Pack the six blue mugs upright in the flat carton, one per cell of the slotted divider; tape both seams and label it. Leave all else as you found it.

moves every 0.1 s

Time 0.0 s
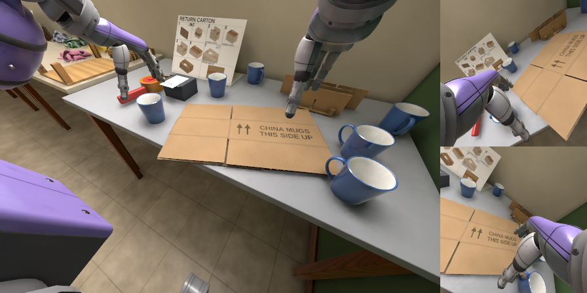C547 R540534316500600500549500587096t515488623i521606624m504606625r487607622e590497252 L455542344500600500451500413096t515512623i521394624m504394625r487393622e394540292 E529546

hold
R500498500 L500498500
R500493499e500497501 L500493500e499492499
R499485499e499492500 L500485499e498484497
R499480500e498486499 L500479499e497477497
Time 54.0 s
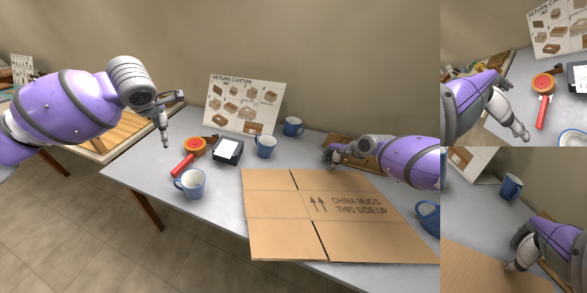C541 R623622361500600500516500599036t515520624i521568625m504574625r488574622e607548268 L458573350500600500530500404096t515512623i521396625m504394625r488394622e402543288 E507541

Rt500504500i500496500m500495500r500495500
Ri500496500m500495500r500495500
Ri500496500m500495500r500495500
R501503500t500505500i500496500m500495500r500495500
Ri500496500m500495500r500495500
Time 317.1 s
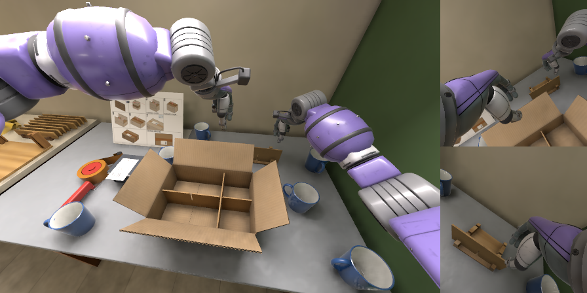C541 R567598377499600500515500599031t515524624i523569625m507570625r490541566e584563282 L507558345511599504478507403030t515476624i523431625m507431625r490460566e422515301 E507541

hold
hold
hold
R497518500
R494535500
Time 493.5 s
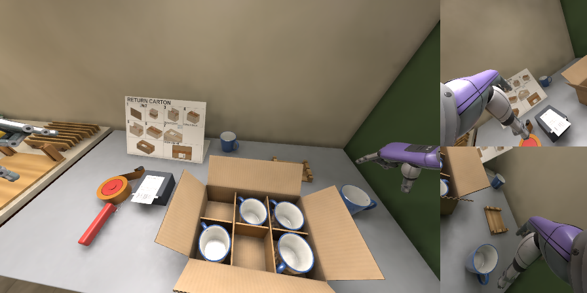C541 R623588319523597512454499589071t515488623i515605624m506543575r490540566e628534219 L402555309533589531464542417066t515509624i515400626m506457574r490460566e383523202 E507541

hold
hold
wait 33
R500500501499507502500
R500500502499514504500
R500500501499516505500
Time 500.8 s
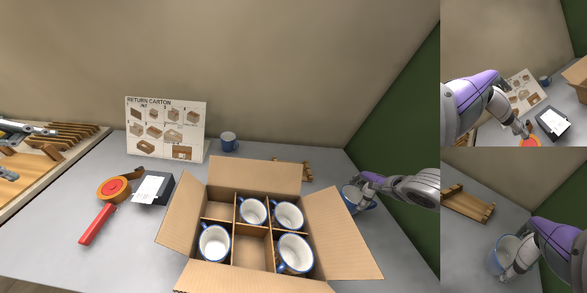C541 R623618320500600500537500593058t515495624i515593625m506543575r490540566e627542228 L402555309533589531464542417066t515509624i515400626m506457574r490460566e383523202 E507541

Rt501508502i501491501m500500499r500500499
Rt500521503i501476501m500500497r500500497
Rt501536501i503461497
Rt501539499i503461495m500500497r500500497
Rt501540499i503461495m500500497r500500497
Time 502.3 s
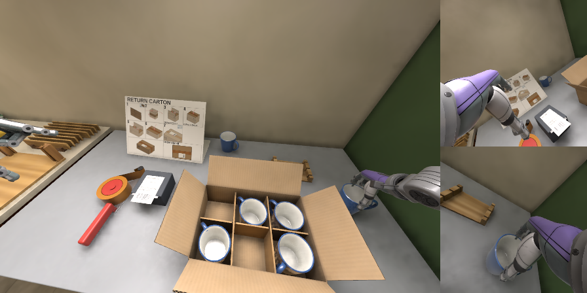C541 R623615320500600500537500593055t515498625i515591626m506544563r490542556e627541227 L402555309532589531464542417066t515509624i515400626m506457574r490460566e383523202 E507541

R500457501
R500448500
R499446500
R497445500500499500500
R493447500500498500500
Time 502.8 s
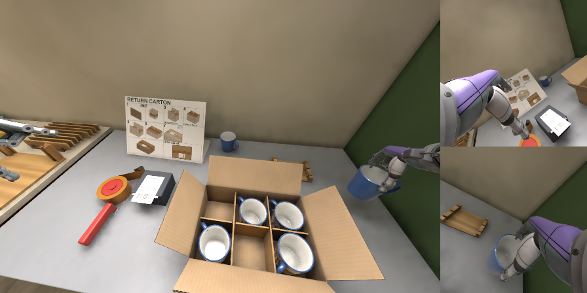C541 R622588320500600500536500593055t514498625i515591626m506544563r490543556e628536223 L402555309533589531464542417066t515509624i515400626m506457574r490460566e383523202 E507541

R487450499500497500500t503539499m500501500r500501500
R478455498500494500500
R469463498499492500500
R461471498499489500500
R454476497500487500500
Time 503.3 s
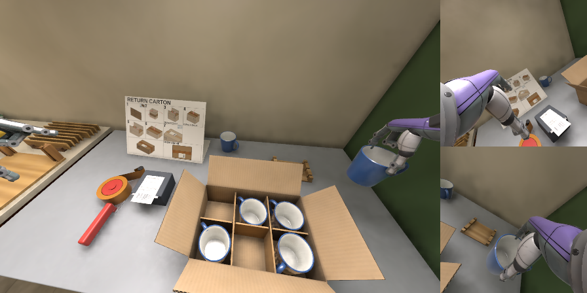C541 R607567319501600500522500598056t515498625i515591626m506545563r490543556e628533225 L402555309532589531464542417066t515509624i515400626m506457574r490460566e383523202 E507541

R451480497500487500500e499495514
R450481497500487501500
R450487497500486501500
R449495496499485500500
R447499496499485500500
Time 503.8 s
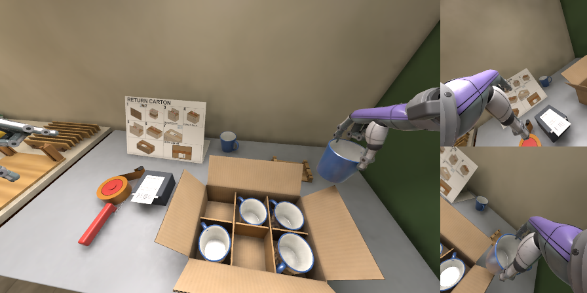C541 R579561317501600500496500600056t515498625i515591626m506545563r490543556e627532234 L402555309532589531464542417066t515509624i515400626m506457574r490460566e383523202 E507541

R448499497500486501500
R448499496500485501500e492498527
R448500496500484500500e489498531
R447500496500484500500e486499534
R447500496500484501500e484499534
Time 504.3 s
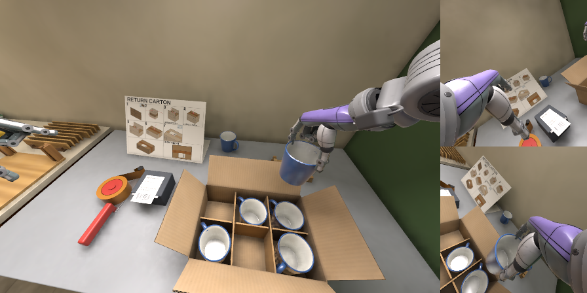C541 R554561315501600500471500596056t515498625i515591626m506545563r490543556e622531250 L402555309532589531464542417066t515509624i515400626m506457574r490460566e383523202 E507541

R447499496500484501500e481498535
R447500496500485500500e478499537
R448504496500488500500t501539499e474501537
R448510496500490500500e472503536
R448514496500492501500e468505535
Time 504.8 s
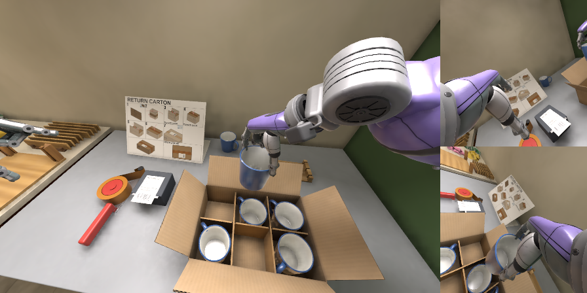C541 R523565313501600500447500585056t515498625i515591626m506545563r490543556e609532270 L402555309532589531464542417066t515509624i515400626m506457574r490460566e383523202 E507541

R449515497500493501500e466507533
R455518497500494500500e467509528
R460524497500496500500e469513523
R470535497500498501500e476521515
R479541498e484525508
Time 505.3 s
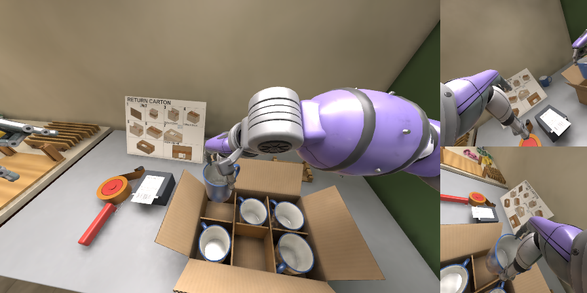C541 R503576312500600500440501580056t515498625i515591626m506545563r490543556e592538284 L402555309532589531464542417066t515509624i515400626m506457574r490460566e383523202 E507541

R490529499
R497510499
hold
hold
hold
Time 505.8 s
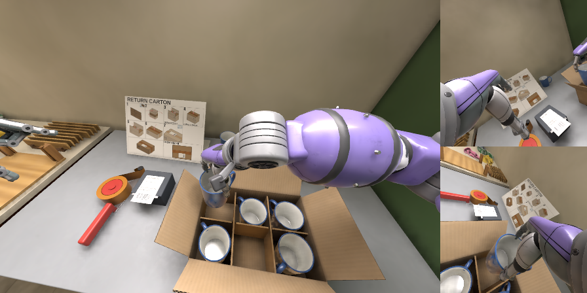C541 R500583311500600500440500580056t515498625i515591626m506545563r490543556e590543285 L402555309532589531464542417066t515509624i515400626m506457574r490460566e383523202 E507541

hold
R500499501
hold
hold
hold
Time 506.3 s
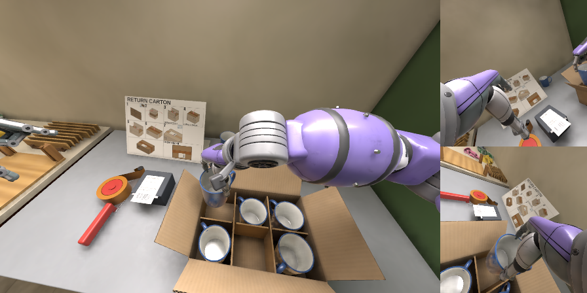C541 R500583311500600500440500580056t515498625i515591626m506545563r490543556e590543285 L402555309533589531464542417066t515509624i515400626m506457574r490460566e383523202 E507541

R501513499500500499500
R501527498
R501530498
R500527499
R500531500e500516495
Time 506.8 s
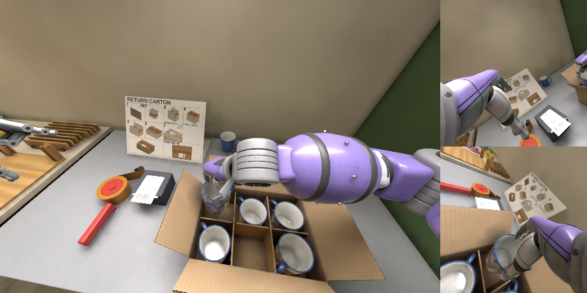C541 R500597311501600500440501580056t515498625i515591626m506545563r490543556e590550283 L402555309533589531464542417066t515509624i515400626m506457574r490460566e383523202 E507541

R500536500e499518495
R501537500e499520494
R500533500e499519494
R500526500e498514495
R500519499
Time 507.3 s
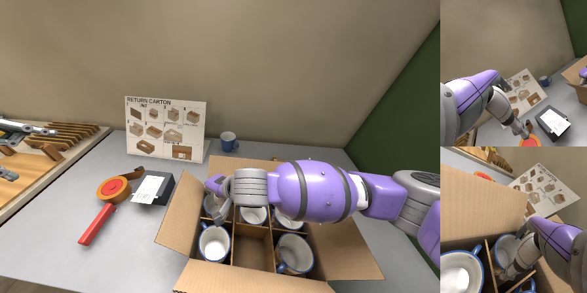C541 R500614311501600500441501580056t515498625i515591626m506545563r490543556e590559280 L402555309532589531464542417066t515509624i515400626m506457574r490460566e383523202 E507541

R500510500t500538499
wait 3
R500500500t500519501i501480500
Rt501500500i500499500
Rt500499500i500501500
Rt500499500i500502500
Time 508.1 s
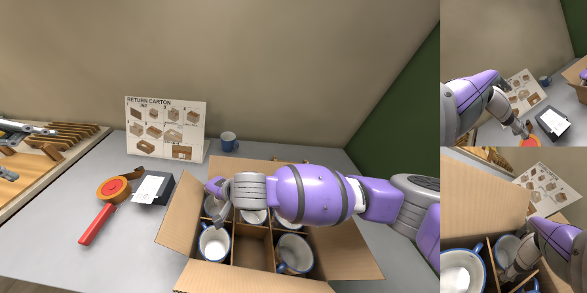C541 R500616311501600500440501580058t515496625i515593626m506545563r490543556e590561280 L402555309533589531464542417066t515509624i515400626m506457574r490460566e383523202 E507541

Rt500499500i500501500
Rt500499500i500502500
Rt500495499i500507500m500499504r500498504
Rt500495499i500507500m500500506r500497506
Rt500497499i500505499m500500506r500497507
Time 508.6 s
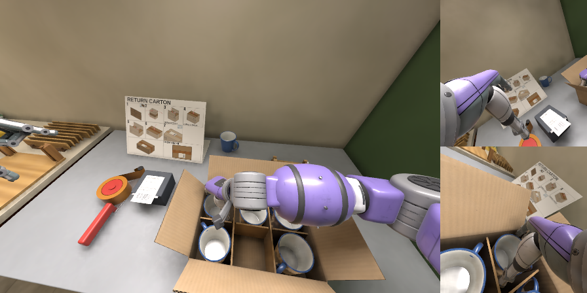C541 R500616311501600500441501580068t515489623i515600625m506545568r490541561e590561280 L402555309533589531464542417066t515509624i515400626m506457574r490460566e383523202 E507541

Rt500501500m500500506r500499505
Rm500499505r500500504
Ri500503499m500499504
hold
hold
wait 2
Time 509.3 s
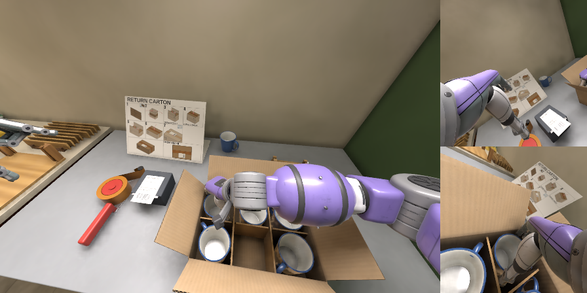C541 R500616311501600500441501580067t515491624i515601625m506544574r490540566e590561280 L402555309532589531464542417066t515509624i515400626m506457574r490460566e383523202 E507541

R500493500i501503499
R500480501
R499466500i501503499
R499455500e501474509
R500449500i500500501e501468509
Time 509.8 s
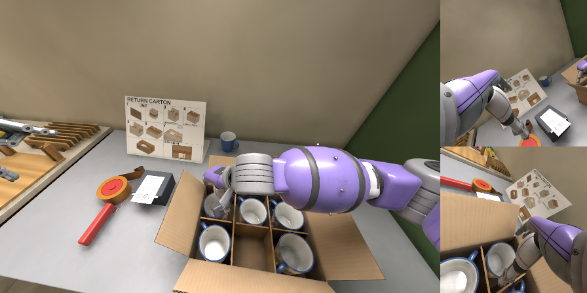C541 R500600311500600500441500580069t515491624i516605624m506544574r490540566e590554282 L402555309533589531464542417066t515509624i515400626m506457574r490460566e383523202 E507541

R501446500e500467508
R500446500i499498501e499468507
R500446500e498467507
R500458500
R500481499
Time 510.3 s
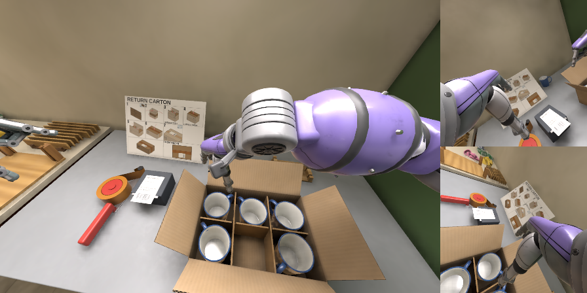C541 R500575311500600500440500580067t515491624i515603625m506544574r490540566e590538286 L402555309533589531464542417066t515509624i515400626m506457574r490460566e383523202 E507541

hold
R500500501
hold
B500502502
B500507509
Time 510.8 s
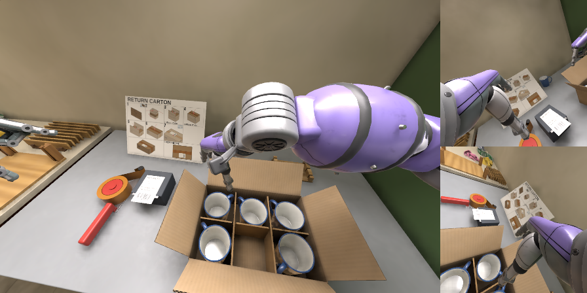C541 R500574311500600500440500580068t515491624i515603625m506544574r490540566e590537285 L402555309532589531464542417066t515509624i515400626m506457574r490460566e383523202 E507541

B499514518
B499522528
B499527534
B499531539
B499533542
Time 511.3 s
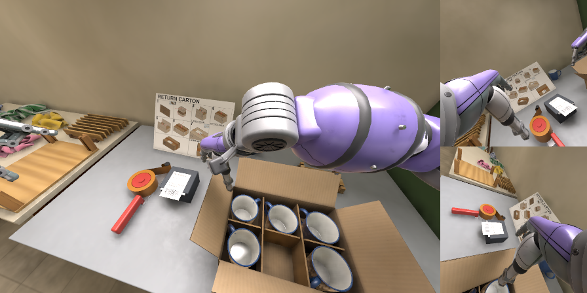C541 R500574311501600500440501580068t515491624i515603625m506544574r490540566e590537286 L402555309532589531464542417066t515509624i515400626m506457574r490460566e383523202 E507541

B499533542
B499531540
B499527535
B499522528
B499515519
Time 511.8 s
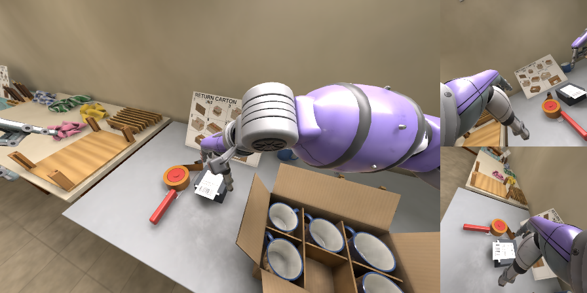C541 R501574311501600500441501580068t515491624i515603625m506544574r490540566e592537285 L402555309533589531464542417066t515509624i515400626m506457574r490460566e384523203 E508541

B500507509
B501504506
B502507511
B504515521
B506524530
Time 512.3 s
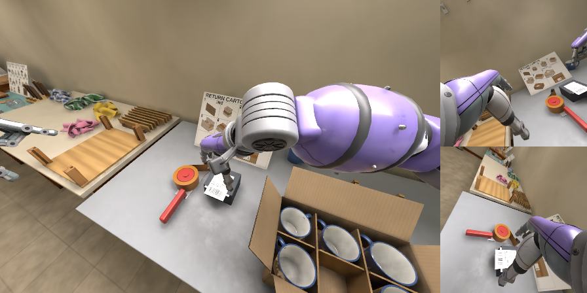C541 R500574311500600500440500580068t515491624i515603625m506544574r490540566e591537284 L402554309532589531464542417066t515509624i515400626m506457574r490460566e383523203 E507541

B507530537
B507532542
B507533543
R501500499 B507532542
B507530539
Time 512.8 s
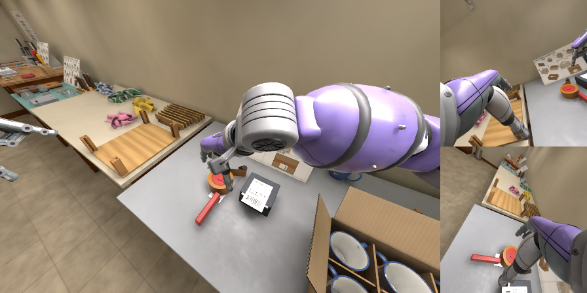C541 R500575311501600500440501580068t515491624i515603625m506544574r490540566e593537284 L402555309532589531464542417066t515509624i515400626m506457574r490460566e384523203 E507541

B506525533
B504519524
B502512516
hold
hold
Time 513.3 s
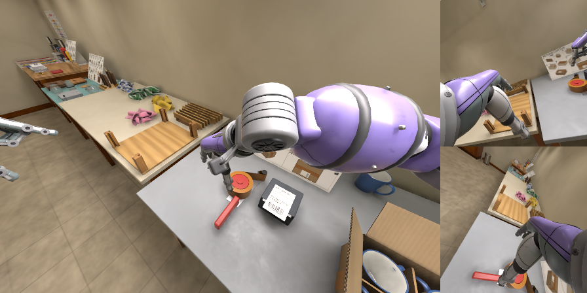C541 R501575311501600500441501580068t515491624i515603625m506544574r490540566e590537286 L402555309533589531464542417066t515509624i515400626m506457574r490460566e383523202 E508541

hold
hold
hold
hold
hold
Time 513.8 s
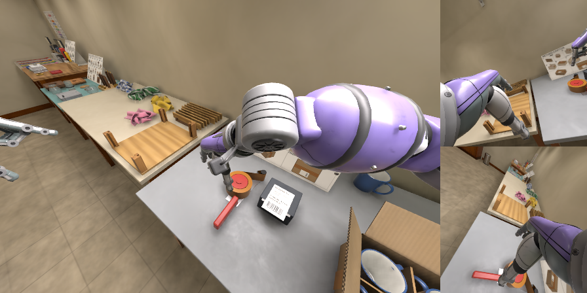C541 R500575311501600500440501580068t515491624i515603625m506544574r490540566e590537286 L402555309533589531464542417066t515509624i515400626m506457574r490460566e383523202 E507541

R520502504500508502500t500501501i500499501
R539503508500516503500t500497499i500503499
R547503509500518503500
R547504509500518503500
R547504509500519504500e531502470
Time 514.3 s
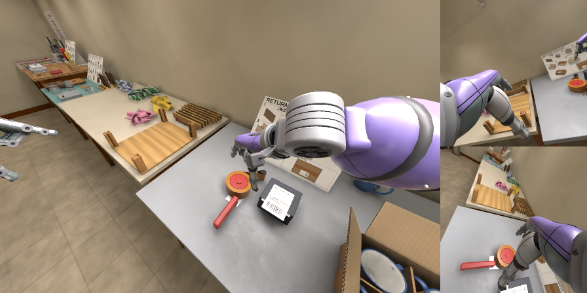C541 R521576315495600500466498594072t515488623i515606624m506544574r490540566e603540275 L402555309533589531464542417066t515509624i515400626m506457574r490460566e383523202 E507541

R546504509500519503500e529500470
R546504509500518503500e525500470
R547504510500519503500
R548504509500519503500
R546504509499518503500
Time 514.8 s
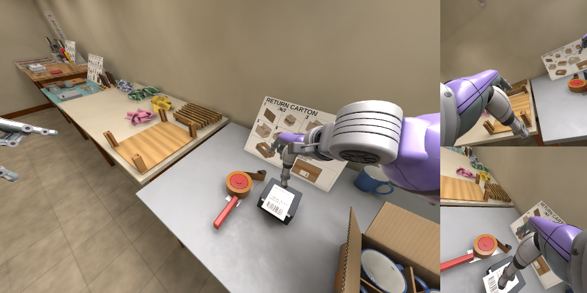C541 R546578320489599503500497600072t515488623i515606624m506544574r490540566e617540259 L402555309533589531464542417066t515509624i515400626m506457574r490460566e383523202 E507541

R548504510500519504500
R547504509500519503500
R547503509500519503500
R546504509500519503500e509495479
R546504509500519503500
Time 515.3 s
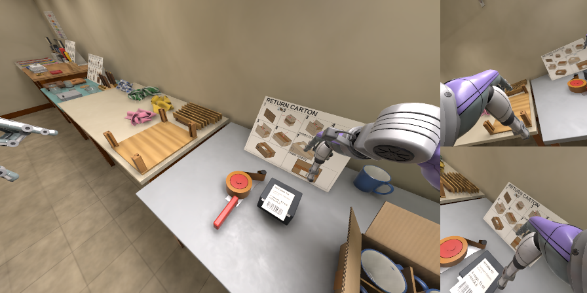C541 R569580324484599507532498595072t515488623i515606624m506544574r490540566e623539245 L402555309533589531464542417066t515509624i515400626m506457574r490460566e383523202 E507541

R546503509500518503500
R549504509501517503500
R551504510502517502500
R552505510502516501500
R552505510503515501500
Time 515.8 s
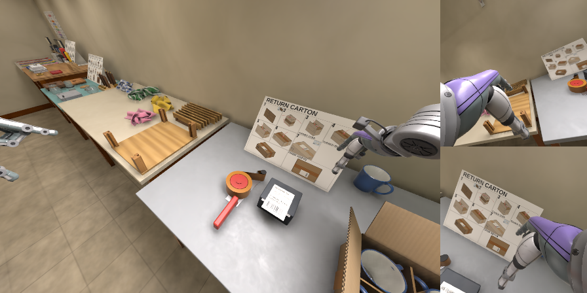C541 R595582330482597514560499580072t515488623i515606624m506544574r490540566e626539237 L402555309533589531464542417066t515509624i515400626m506457574r490460566e383523202 E507541

R555505510503516502500
R554504510502516502500
R554504510502516501500e500499500
R552505510502516501500e500497501
R553504510503516501500e499500505
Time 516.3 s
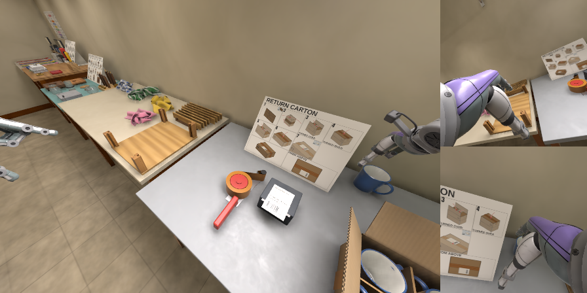C541 R627585336485596524582499557072t515488623i515606624m506544574r490540566e626538235 L402555309533589531464542417066t515509624i515400626m506457574r490460566e383523202 E507541

R552504510503516501500
R552505510503516501500
R553505511502516502500
R552505511502516502500
R548504510502515501500
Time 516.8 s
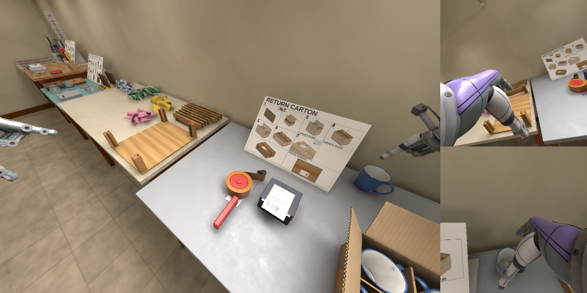C541 R656587341489594531595501530072t515488623i515606624m506544574r490540566e624541242 L402555309532589531464542417066t515509624i515400626m506457574r490460566e383523202 E507541

R530502506502509500500
R510501502501503499500
hold
hold
R500520502500497500500
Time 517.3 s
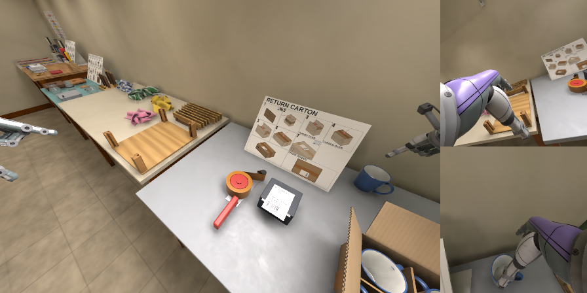C541 R661588342491594533597500526072t515488623i515606624m506544574r490540566e623542246 L402555309533589531464542417066t515509624i515400626m506457574r490460566e383523202 E507541

R500540503500494500500e497510503
R500548502500493500500
R500543502501494500500
R500536500
R500527500
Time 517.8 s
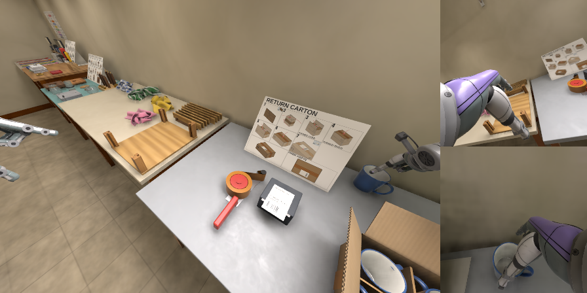C541 R661610343488594532594500535072t515488623i515606624m506544574r490540566e621549248 L402555309533589531464542417066t515509624i515400626m506457574r490460566e383523202 E507541

R500524500
R500522500
R500514500
R500505500
hold
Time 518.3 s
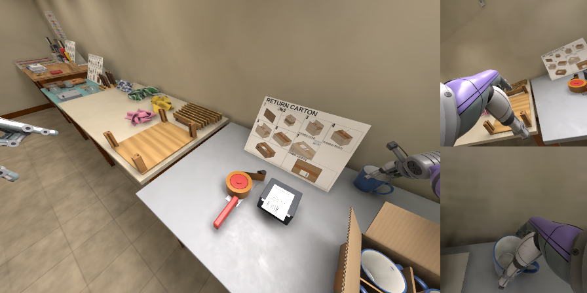C541 R661618343488594532594500535072t515488623i515606624m506544574r490540566e619553250 L402555309532589531464542417066t515509624i515400626m506457574r490460566e383523202 E507541

hold
Rt500506502i500497501
Rt500512502i500492502
Rt500514501i500489501
Rt500509501i500488501
Rt500504503i500494502
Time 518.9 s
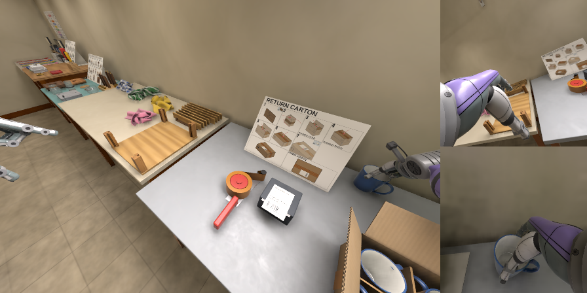C541 R661618343488594532594500535060t515496624i515597625m506544574r490540566e619553250 L402555309533589531464542417066t515509624i515400626m506457574r490460566e383523202 E507541

Rt500518503i501480503m500500497r500500498
Rt501533501i502464501r500500497
Rt501537500i502461499m500500497
R500500500t502538499i503462498m500500497r500500497
Rm500500497r500500497
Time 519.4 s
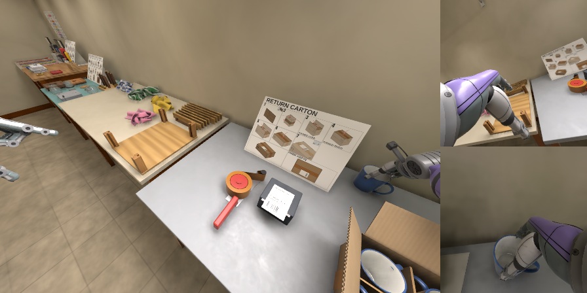C541 R661618343488594532594500535055t515499626i515594626m506544570r490540562e619553250 L402555309533589531464542417066t515509624i515400626m506457574r490460566e383523202 E507541

Rm500500497
Rm500500497r500500497
hold
Rm500500497r500501497
hold
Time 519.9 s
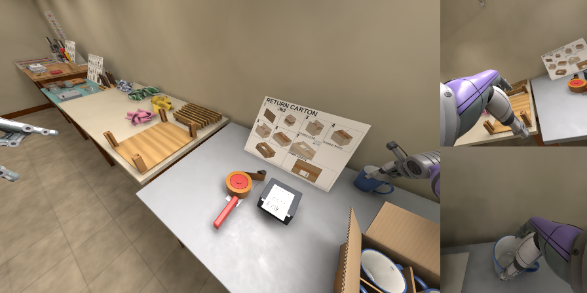C541 R661618343488594532594500535055t515498626i516594627m506544565r490541557e619553250 L402555309533589531464542417066t515509624i515400626m506457574r490460566e383523202 E507541

hold
R500487500m500501498r500501499
R500472500
R500457500
R500451499t503537500i501464498r500501499e509479493
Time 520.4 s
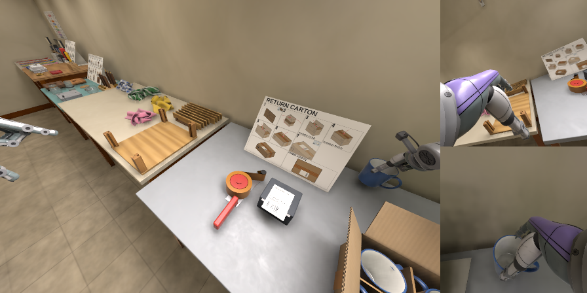C541 R661605343488594533594500534056t514498626i516593627m506545563r490542556e621549248 L402555309532589531464542417066t515509624i515400626m506457574r490460566e383523202 E507541

R500445500e507478492
R498447500499499500500e505480495
R494449500499497500500
R489450499500496500500
R481454499500493500500
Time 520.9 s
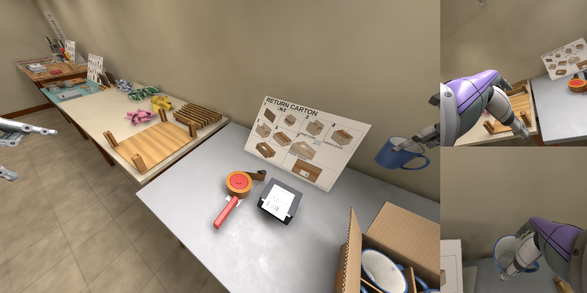C541 R657577343487594532592500538056t515498626i515593627m506545563r490543555e624539244 L402555309532589531464542417066t515509624i515400626m506457574r490460566e383523202 E507541

R474460498500490500500
R465468498500486500500
R458475497500483500500t504538500
R455479497500482501500
R455480497500482501500
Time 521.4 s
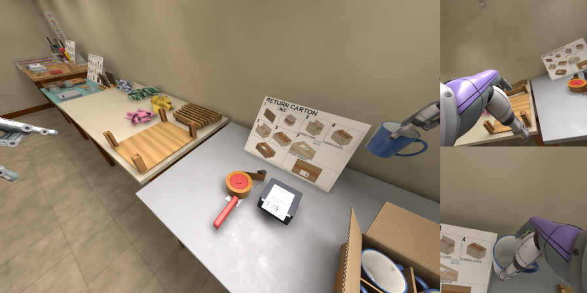C541 R637563341479594527578499562056t516498626i515593627m506545563r490543555e626535239 L402555309533589531464542417066t515509624i515400626m506457574r490460566e383523202 E507541

R458487498500482501500e501496496
R463496498499481501500e501496496
R466500499500481501500
R467500499500482501500t501538499
R464497498500482500500
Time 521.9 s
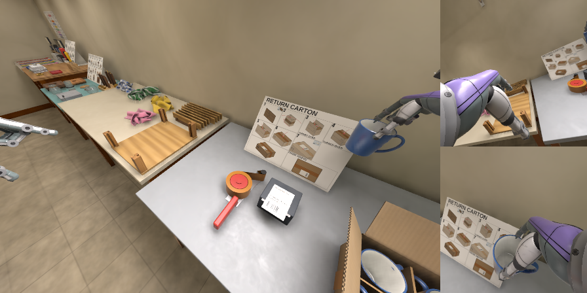C541 R617561340471594518553500585056t516498626i515593627m506545563r490543555e626534237 L402555309532589531464542417066t515509624i515400626m506457574r490460566e383523202 E507541

R460495498500482500500
R455491498500483501500
R451489497500484501500
R450488497500484500500
R451487497499484500500e495496516
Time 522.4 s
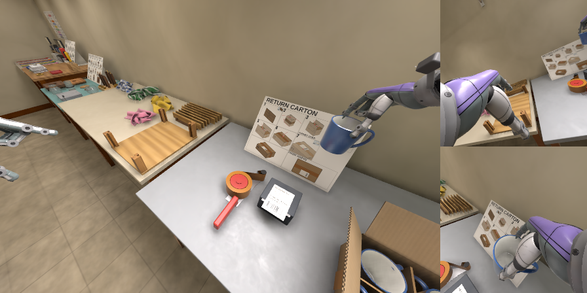C541 R592556339467594509525500597056t516498626i515593627m506545563r490543555e625534241 L402555309532589531464542417066t515509624i515400626m506457574r490460566e383523202 E507541

R449487497499484501500e494495518
R450488497500484501500e493496518
R450488498500484500500t501537500
R454488498500485500500
R472493498500491500500
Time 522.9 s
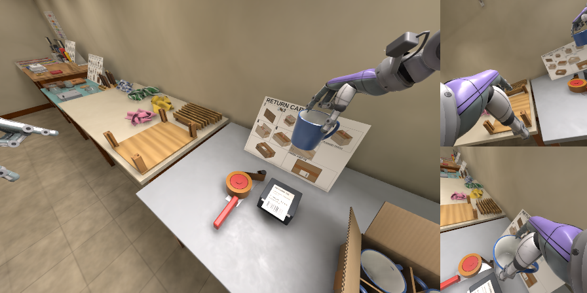C541 R568551337466594499498500600056t516498626i515593627m506545563r490543555e621532253 L402555309532589531464542417066t515509624i515400626m506457574r490460566e383523202 E507541

R490496499500497501500
hold
hold
hold
hold
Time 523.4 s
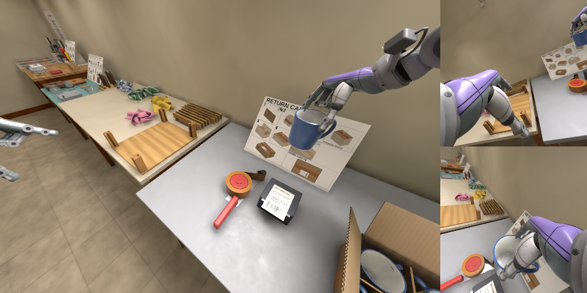C541 R565550337465594498496500600056t515498626i515593627m506545563r490543555e620532254 L402555309533589531464542417066t515509624i515400626m506457574r490460566e383523202 E507541

B498498496
B492492486
B483484472
R503499497 B475477459
B471473450
